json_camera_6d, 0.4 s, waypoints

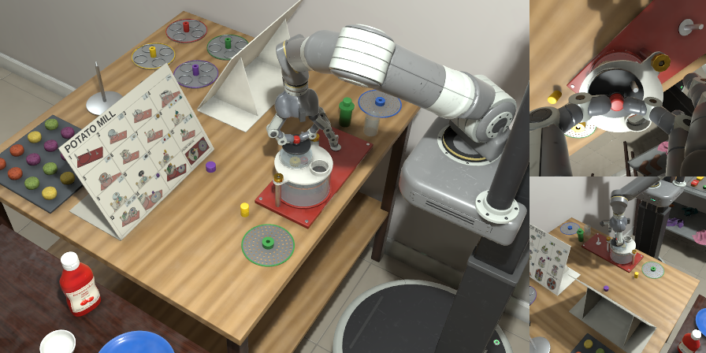R 88 -98 1774, 4 70 71, 98 -18 12, 13, tips 0 -20 157, 30 95 175, 0 16 159, -30 95 176. Camera 1373, 0 -69 -72
{"arm": {"position": [0.088, -0.098, 1.774], "rotation": [-0.215, -0.692, 0.689, 0.976, -0.184, 0.119], "gripper": 0.013, "thumb": [0.000, -0.020, 0.157], "index": [0.030, 0.095, 0.175], "middle": [0.000, 0.016, 0.159], "ring": [-0.030, 0.095, 0.176]}}

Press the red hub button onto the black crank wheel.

{"arm": {"position": [0.088, -0.099, 1.773], "rotation": [-0.215, -0.685, 0.696, 0.976, -0.183, 0.122], "gripper": 0.020, "thumb": [0.000, -0.024, 0.156], "index": [0.030, 0.095, 0.176], "middle": [0.000, 0.020, 0.159], "ring": [-0.030, 0.095, 0.176]}}
